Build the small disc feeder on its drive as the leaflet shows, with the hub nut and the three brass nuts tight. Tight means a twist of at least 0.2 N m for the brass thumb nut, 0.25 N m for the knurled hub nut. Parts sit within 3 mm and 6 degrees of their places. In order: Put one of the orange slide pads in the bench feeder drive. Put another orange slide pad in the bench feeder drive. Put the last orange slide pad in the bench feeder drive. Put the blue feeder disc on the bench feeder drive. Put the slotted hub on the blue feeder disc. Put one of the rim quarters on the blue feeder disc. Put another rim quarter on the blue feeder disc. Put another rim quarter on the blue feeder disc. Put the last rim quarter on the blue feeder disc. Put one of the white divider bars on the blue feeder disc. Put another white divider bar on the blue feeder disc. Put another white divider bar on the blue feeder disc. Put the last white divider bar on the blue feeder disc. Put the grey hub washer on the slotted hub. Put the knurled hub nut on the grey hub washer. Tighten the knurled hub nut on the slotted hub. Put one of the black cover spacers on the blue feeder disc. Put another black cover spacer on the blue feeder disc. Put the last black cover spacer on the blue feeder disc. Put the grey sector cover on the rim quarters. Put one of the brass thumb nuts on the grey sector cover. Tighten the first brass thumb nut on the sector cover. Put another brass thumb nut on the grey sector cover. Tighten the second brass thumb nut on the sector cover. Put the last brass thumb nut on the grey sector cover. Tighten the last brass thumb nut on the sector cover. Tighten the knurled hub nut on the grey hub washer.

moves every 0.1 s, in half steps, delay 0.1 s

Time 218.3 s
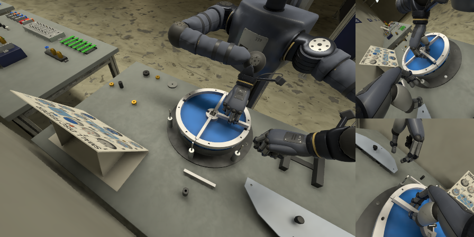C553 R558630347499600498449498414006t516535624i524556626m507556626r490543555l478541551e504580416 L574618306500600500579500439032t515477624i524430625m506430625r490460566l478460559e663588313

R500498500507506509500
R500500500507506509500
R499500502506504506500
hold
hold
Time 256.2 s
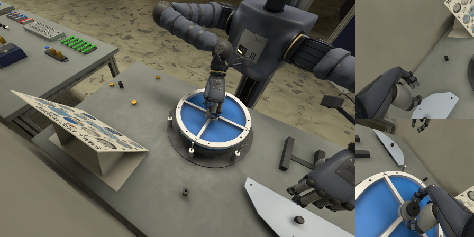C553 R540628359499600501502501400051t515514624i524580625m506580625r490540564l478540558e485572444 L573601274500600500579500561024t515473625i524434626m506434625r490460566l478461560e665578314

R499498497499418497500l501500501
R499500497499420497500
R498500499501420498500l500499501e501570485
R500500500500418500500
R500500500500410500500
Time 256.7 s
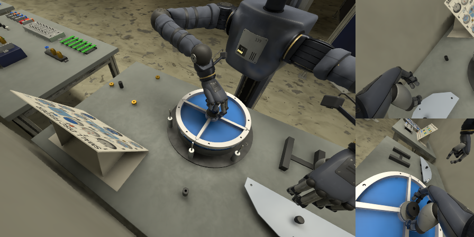C553 R540628359500600501570501429051t515514624i524580625m506580625r490540566l479539559e484585443 L573601274500600500579500561024t515473625i524434626m506434625r490460566l478461560e665578314

R498498499500400500500
R501500498500394500500
R501500498500392500500t500504500i500496500m500496500
R501500498500392500500t500512500i500488500m500488500e561484417
R501500498500400500500t500508500i500491500m500491500e562470426
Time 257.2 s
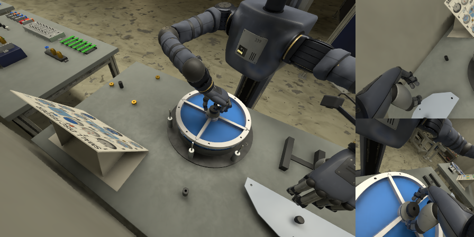C553 R540628359501600500599500515046t515516624i524577625m506577625r490540566l478539559e496590423 L573601274500600500579500561024t515473625i524434626m506434625r490460566l478461560e664578314

R500498500501438503500t500506499i499498500m500498499
R499500502501486503500t501512497i499496499m500496498r500500497l501501498
R497502503501542503500t501520495i499491498m500493497
R497500503499584502500t502520495i499491498m500492498r500500497l501500497
R499500504499604502500t503520495i499489498m500491497r500500497l500500498e436500581
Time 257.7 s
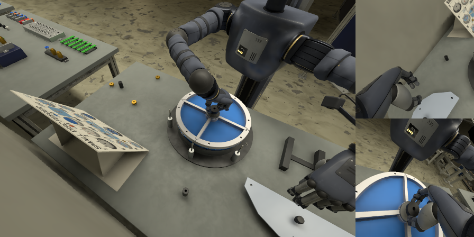C553 R540628358500600500598500522032t513524624i524571625m506571624r490540563l479539557e496589424 L573601274500600500579500561024t515473625i524434626m506434625r490460566l478461560e665578314

R499500502500608500500m499490497r500500497l500500498
R499500502500608500500r500500497l500500498
R499500502498606499500r500500497l501501498e459468577
R501500503498596499500
R501500503498586499500t504520495r500501498l500501498
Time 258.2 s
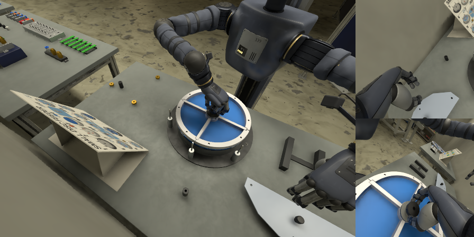C553 R540628359500600500579501439032t514524624i524571625m506570624r490540559l479540554e484582443 L573600274500600500579500561024t515473625i524434626m506434625r490460566l478461560e665577314

R501500503500582500500
R501500503500580500500
R501500503499580502500t505520495r499501499l500501498e505492493
R501500503499584502500e505534479
R502500501500594500500
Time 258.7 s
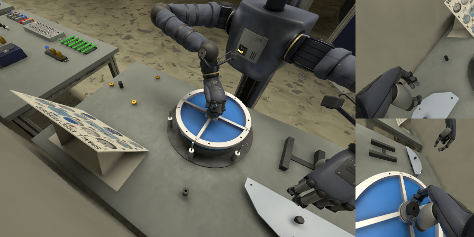C553 R540628359500600501516501401032t514524624i524571625m506570624r490541557l478541551e484578444 L573601274500600500579500562024t515473625i524434626m506434625r490460566l478461560e665578314

R502500501500602500500r500501499
R502500501499606502500
R503500499499608502500e557474416
R503500499499610502500e566470415
R503500499499610502500t502512498i499493499m500495499e572462421
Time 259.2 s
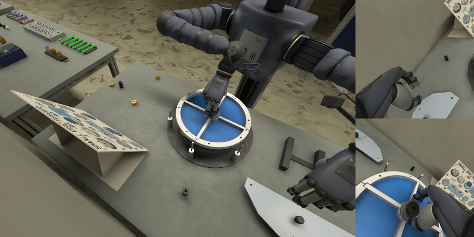C553 R540628359501600501429501430032t515524624i524571625m506570624r490542556l478542551e496574425 L573601274500600500579500561024t515473625i524434626m506434625r490460566l478461560e665578314

R501500498501610503500t500502500i500499500m500499500
R501500498501592503500t500499500i500501500m500501500e559486446
R501500498499550502500t501498500i500503500m500503500
R500500500499516502500t501497500i500504500m500503500
Rt501494500i500506500m500506500r500499502l500499501
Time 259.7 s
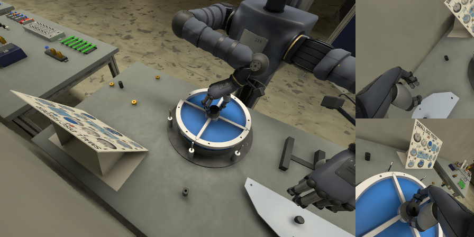C553 R541628359500600500400500495038t515520624i524574626m506573625r490542556l478542551e508570414 L573601274500600500579500561024t515473625i524434626m506434625r490460566l478461560e665578314

Rt501493500i500506500m500506500r500497503
Rt500495500r500499506l500499504
Rr500500504l501498505
R500498500500480500500r500500503l501499505
R499498502500438500500i499500500m501501500r500500502l500500503
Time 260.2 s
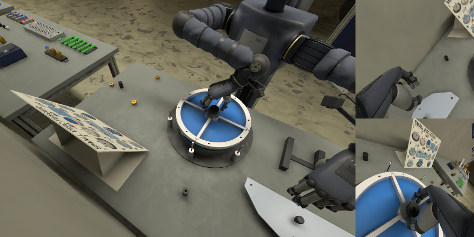C553 R541628358500600501401500489051t515514624i524580626m506579625r490540562l479539556e507570415 L573601274500600500579500561024t515473625i524434626m506434625r490460566l478461560e665578314

R499500502498406499500r500500502l500500503
R499500504498394499500r500500502e436486573
R499500504500392500500r500500502
R499498502500392500500r500500502
R500500500501394498500
